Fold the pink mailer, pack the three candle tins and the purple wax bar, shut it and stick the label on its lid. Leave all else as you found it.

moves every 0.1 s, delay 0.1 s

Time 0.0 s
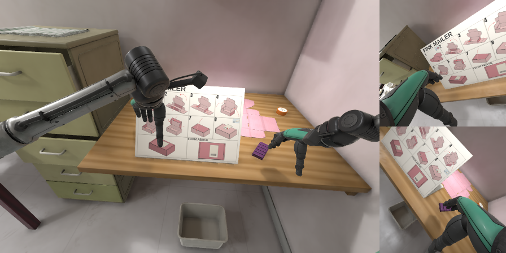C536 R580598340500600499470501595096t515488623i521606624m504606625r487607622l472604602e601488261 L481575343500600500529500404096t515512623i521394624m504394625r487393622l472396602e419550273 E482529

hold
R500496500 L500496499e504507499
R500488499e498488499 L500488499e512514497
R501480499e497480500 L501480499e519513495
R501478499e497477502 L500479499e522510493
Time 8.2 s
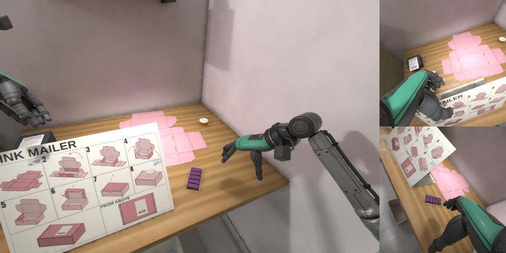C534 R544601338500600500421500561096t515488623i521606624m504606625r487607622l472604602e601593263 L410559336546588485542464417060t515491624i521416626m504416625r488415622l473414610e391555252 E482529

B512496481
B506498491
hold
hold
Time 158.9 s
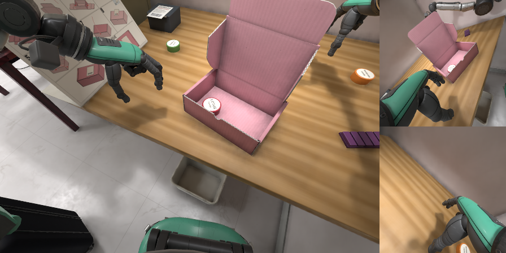C557 R604572370493599511521491597096t515488623i524606624m506606625r490540566l479539560e596564266 L470571319512599497412509454067t515494624i524412625m507412625r490460566l479461560e381553260 E508545

Re503513508 L500500500e501515508
R500500499e503511506 L500500500e501512507
Re502509505 Le501510506
R500501500
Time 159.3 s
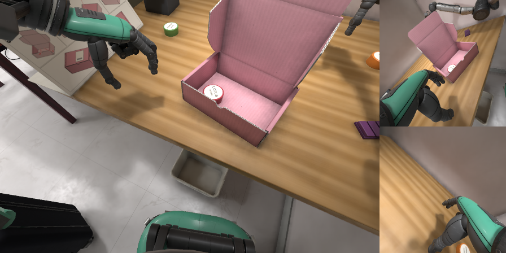C560 R603562366493599511521491597096t515488623i524606624m506606625r490540566l479539560e597560266 L470562315512599497412509454067t515494624i524412625m507412625r490460566l479461560e381550259 E508545

Re501504503 L500501500e500505503
hold
hold
hold
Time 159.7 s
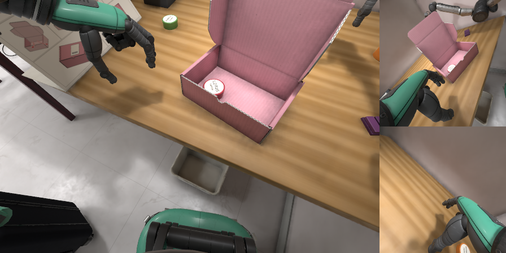C561 R603559365493599511521491597096t515488623i524606624m506606625r490540566l479539560e597559266 L469559313512599497412509453067t515494624i524412625m507412625r490460566l479461560e381549259 E508545

hold
hold
E497498
E478487
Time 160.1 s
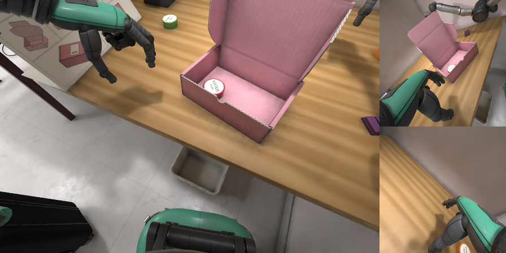C561 R603559365493599511521491597096t515488623i524606624m506606625r490540566l479539560e597559266 L469559313512599497412509453067t515494624i524412625m507412625r490460566l479461560e381549259 E508545

E448469
E416450
E395438
E392437
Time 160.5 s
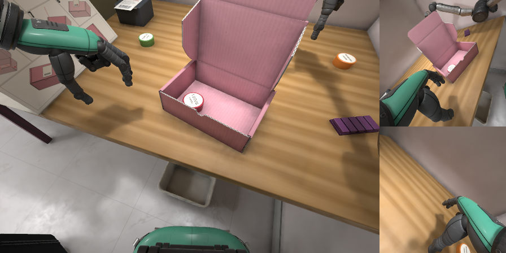C555 R579561378491599509505491599096t515488623i524606624m506606625r490540566l479539560e590561279 L456561306512599499420509440067t515494624i524412625m507412625r490460566l479461560e377551238 E499539

E411448
E444467
hold
hold
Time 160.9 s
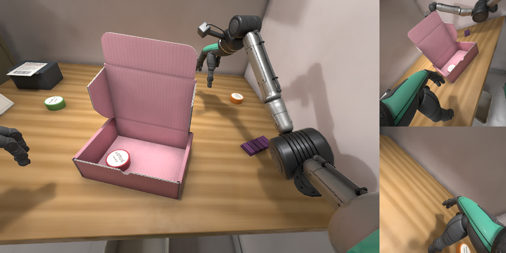C540 R517567394488599505467491594096t515488623i524606624m506606625r490540566l479539560e564566306 L430566281512599503449509415067t515494624i524412625m507412625r490460566l479461560e382556189 E476526

hold
hold
hold
hold
R519504508498504497500t500503501i500497501m500496500 L481500509500497500500
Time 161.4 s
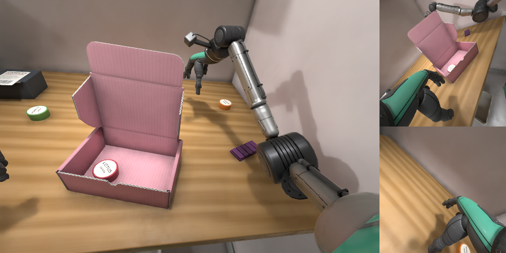C539 R512567395488599505464491593096t515488623i524606624m506606625r490540566l479539560e561567308 L428567279512599504452509413067t515494624i524412625m507412625r490460566l479461560e383557185 E474525

R537508516497507494500t500505502m500497501l500501499 L461500518500493500500
R546509520496509493500t500516503i499492502m500492501r500500498l500500498 L452500522500491500500
R545509519496509493500t499503501i500497501m500497500r500500499l500500499 L452500522500491500500
R545508519497509493500t499497499i500501500m500501499r500500501 L452500522500492500500
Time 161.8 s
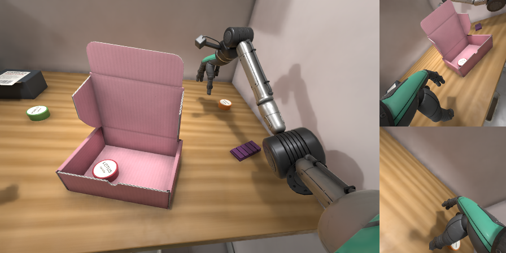C539 R524570400495600502472497596092t516495625i524602626m506602626r490540566l479539559e564564309 L415567285512599505459509409067t515494624i524412625m507412625r490460566l479461560e383558187 E474525

R544509519497509493500r500500501l500500501 L451500522500492500500
R544511519496509493500t500497499m500502500 L452500522500492500500
R542514518497508493500 L452500522500491501500
R532525513498506494500 L452500522501491501500
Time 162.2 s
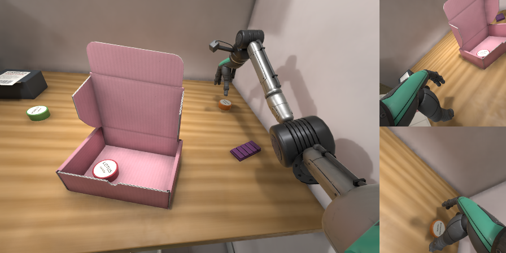C539 R546575409505600495486506599095t515492624i524603625m506603625r490540566l479539560e565557311 L392567296512599506471509405067t515494624i524412625m507412625r490460566l479461560e383560195 E474525

R519533508499504496500 L452500521501491501500
R508526504 L452500522500491501500
L455500521500492501500
L472499513
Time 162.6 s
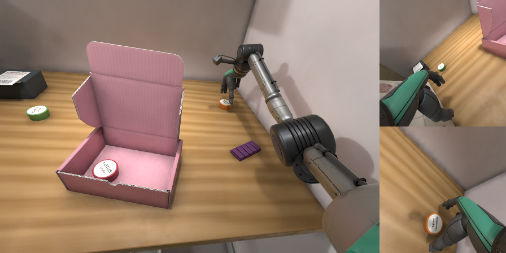C539 R553585411510599493491508599096t515492624i524603625m506603625r490540566l479539560e566557311 L374567304511599507482509402067t515494624i524412625m507412625r490460566l479461560e384559206 E474525

R500499499 L489499504501498501500
hold
hold
hold
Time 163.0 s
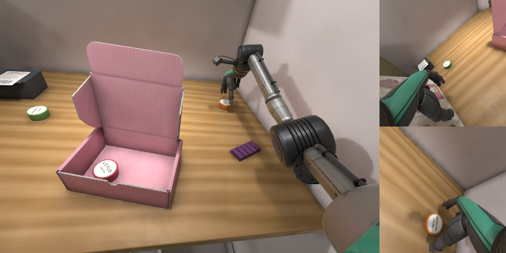C539 R553585412510599493491508599096t515492624i524603625m506603625r490540566l479539560e566557311 L367567307510599508486509401067t515494624i524412625m507412625r490460566l479461560e385558211 E474525

hold
R500512499t500507500i500496500m500495500
R501523498t500513500i500490500m500489500
R501524498t500513500i500489500m500488500
R500516499t500512500i500490500m500488500
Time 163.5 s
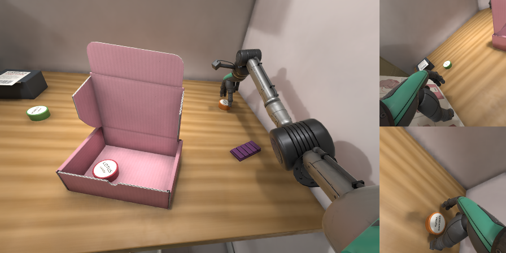C539 R553590411510599493491508599083t515499624i524597626m506597625r490540566l479539560e566559310 L367567307510599508486509401067t515494624i524412625m507412625r490460566l479461560e385558210 E474525

Rt500513500i500489500m500488500
R500502500t500513500i500490500m500488500
Rt500512500i500490500m500488500
Rt500498500i500496500m500499500
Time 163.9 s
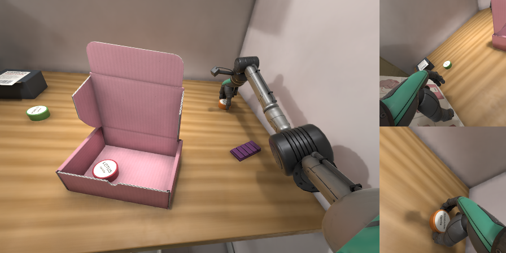C539 R554594411510599493491508599054t515514624i524583626m506582626r490540566l479539560e567562309 L367567307510599508486509401067t515494624i524412625m507412625r490460566l479461560e385558210 E474525

Rt500504500i500499500m500498499r500500499l500500499
Rt501512498i499498499m500496498r500500497l501500497
R500498499t501517498i499496499m500494498
R500490499t501514498i499495499r500500497l501501497
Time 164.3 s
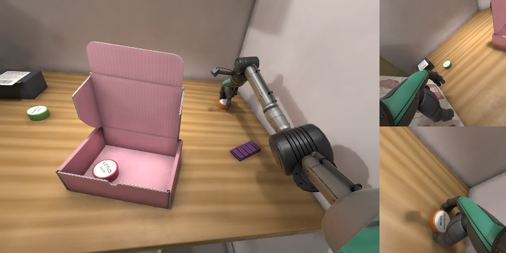C539 R554594411510599493491508599053t515513625i524582626m506581625r490540565l479539559e567562309 L367567307510599508486509401067t515494624i524412625m507412625r490460566l479461560e385558210 E474525

R499479499t501514498i499492499m500491498r500500497l501501497
R495468496m500491499r500500497
R489465489501501501500r500500497l500500498
R480475479502501503500
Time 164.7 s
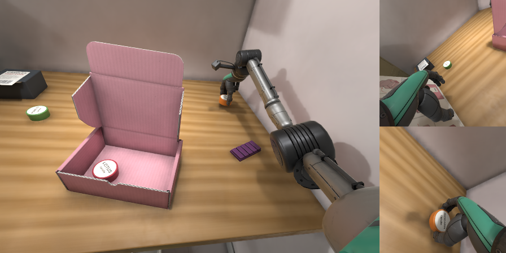C539 R553587410510599493491508599051t515515624i524582625m506581625r490540561l479540555e567559310 L367567307510599508486509401067t515494624i524412625m507412625r490460566l479461560e385558210 E474525

R471490471502502504500r500501497l500500498
R467498467502502504500
R465499466503502504500e508523487
R465500466503502504500t500515498r499501499l500501499
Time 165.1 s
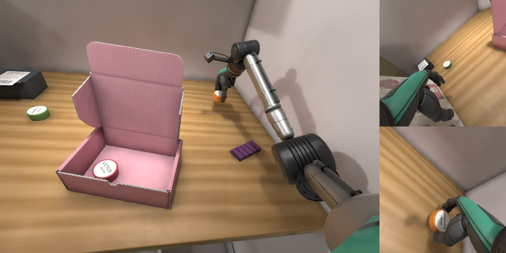C539 R542580400505600497494503600051t515515624i524581625m506581625r491541558l479540553e570567306 L367567307510599508486509401067t515494624i524412625m507412625r490460566l479461560e385558210 E474525

R468500468502501504500
R480501480501501503500
R492500493r500501499l500501499
hold
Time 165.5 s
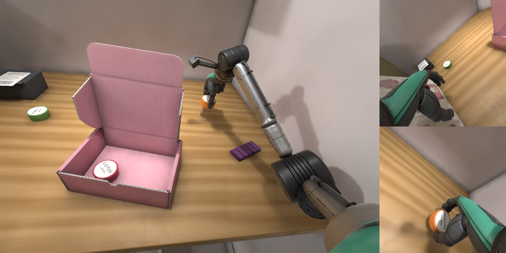C539 R529580388500600502496498600051t515515624i524581625m506581625r490541557l478541552e571575302 L367568307510599508486509401067t515494624i524412625m507412625r490460566l479461560e385558211 E474525

R500500500
R500501499
L500501500
R500501500e500496498 Le501495498
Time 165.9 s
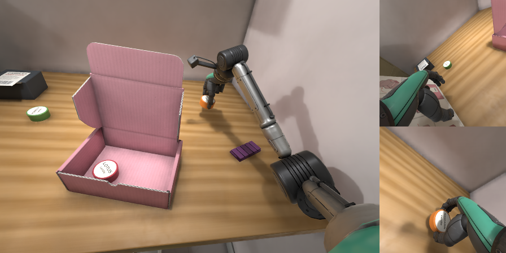C539 R529581388500600501496499600051t515515624i524581625m506581625r490542556l478542551e571575302 L367568307510599508486509401067t515494624i524412625m507412625r490460566l479461560e385558210 E474525

Re501492495 Le502491497
Re501488493 L500499499500500500500e504488496
R500501499e501487492 Le505489496
Re501485491 Le506486496
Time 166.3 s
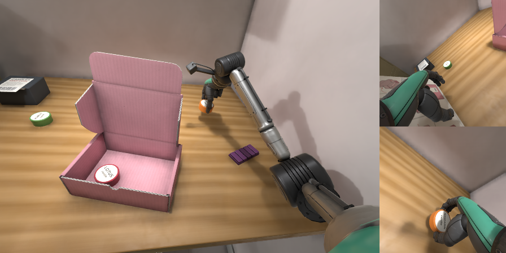C538 R528585390500600501496499600051t515515624i524581625m506581625r490542556l478542551e570577303 L366572309510599508486509401067t515494624i524412625m507412625r490460566l479461560e385559211 E474525

Re501483490 L500502500e506485496
Re500482490 Le507483496
Re500481490 Le507483496
Re500481490 Le507483497
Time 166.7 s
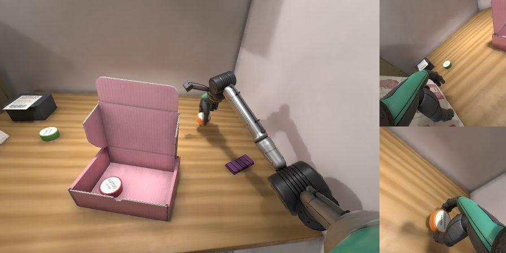C536 R525596395500600501495499600051t515515624i524581625m506581625r490542556l478542551e568580304 L363582313510599508487509401067t515494624i524412625m507412625r490460566l479461560e385563214 E474525

Re499481491 Le507483498
R500500499e499481491 L500500500e507483498
Re499482493 Le506484499
Re498485494 Le505486499
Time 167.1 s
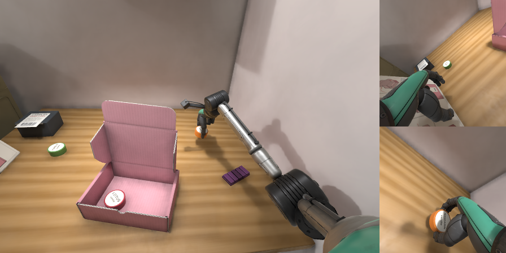C533 R522607400500600501495499600051t515515624i524581625m506581625r490542556l478542551e565583305 L361594318510599508487509401067t515494624i524412625m507412625r490460566l479461560e386567217 E474525

R501500500e498488495 L500500499e504489499
R500499500e499490496 Le504491500
R500498500e500492498 L500498500
Re500496499
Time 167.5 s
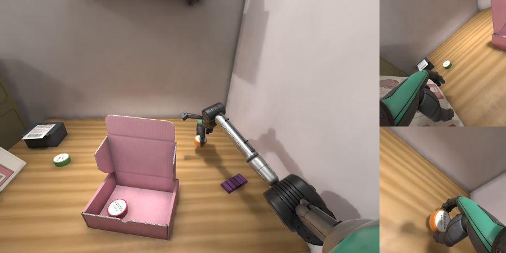C532 R521615403500600501495499600051t515515624i524581625m506581625r490542556l478542551e563585306 L360601320510599508487509401067t515494624i524412625m507412625r490460566l479461560e387570220 E474525

hold
L500499500
hold
hold
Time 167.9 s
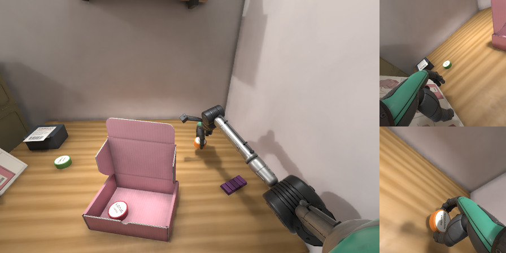C531 R520616403500600501495499600051t515515624i524581625m506581625r490542556l478542551e563585306 L359603321510599508487509401067t515494624i524412625m507412625r490460566l479461560e387570220 E474525

B500501499
B500505492
B501514479
B502525463
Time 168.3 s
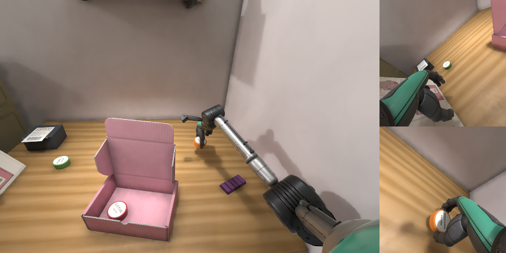C531 R520615403500600501495499600051t515515624i524581625m506581625r490542556l478542551e562585306 L359602321509599508487509401067t515494624i524412625m507412625r490460566l479461560e387570219 E474525

B503535449
B504542438
B505547431
B505550427
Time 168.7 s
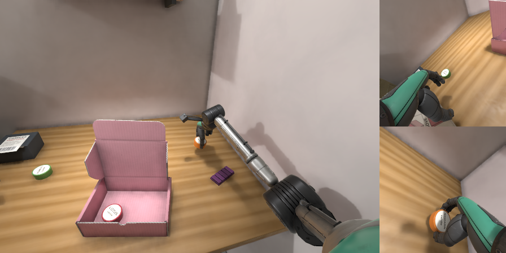C531 R520615403500600501495499600051t515515624i524581625m506581625r490542556l478542551e563585309 L359602321510599508487509401067t515494624i524412625m507412625r490460566l479461560e389570218 E474525

B505550426
B505548429
B505543436
B504536446
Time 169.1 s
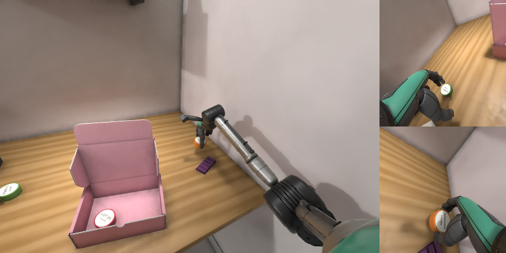C531 R520615403500600501495499600051t515515624i524581625m506581625r490542556l478542551e563585309 L359602321510599508487509401067t515494624i524412625m507412625r490460566l479461560e389570219 E474525

B502528458
B501518473
B500508488
hold
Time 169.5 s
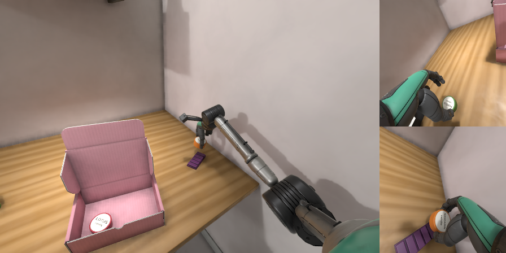C531 R520615403500600501495499600051t515515624i524581625m506581625r490542556l478542551e564585307 L360602321510599508487509401067t515494624i524412625m507412625r490460566l479461560e388570220 E474525

hold
hold
hold
hold
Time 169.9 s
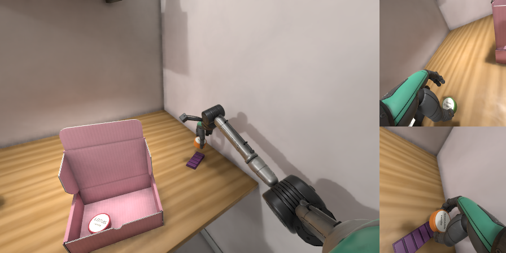C531 R520615403500600501495499600051t515515624i524581625m506581625r490542556l478542551e563585306 L359602321510599508487509401067t515494624i524412625m507412625r490460566l479461560e386570220 E474525

E508506
E532524
E563548
E587566
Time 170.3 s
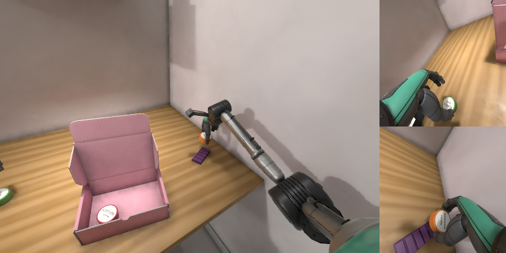C534 R531614402500600501501499600051t515515624i524581625m506581625r490542556l478542551e568584302 L366601330510599507481509402067t515494624i524412625m507412625r490460566l479461560e387569228 E478528

E591569
E571554
hold
hold
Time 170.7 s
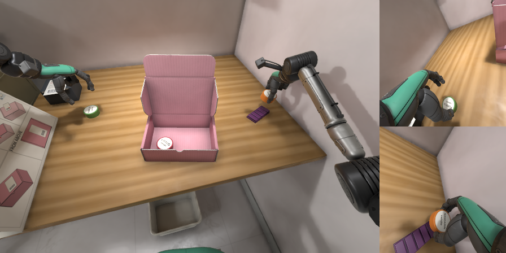C550 R589608383500600501535499594051t515515624i524581625m506581625r490542556l478542551e590577277 L408595371512599504449509414067t515494624i524412625m507412625r490460566l479461560e394562268 E498543

hold
hold
hold
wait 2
R490496481500494499500 L497507506502491506500t500505500i500495500m500495500
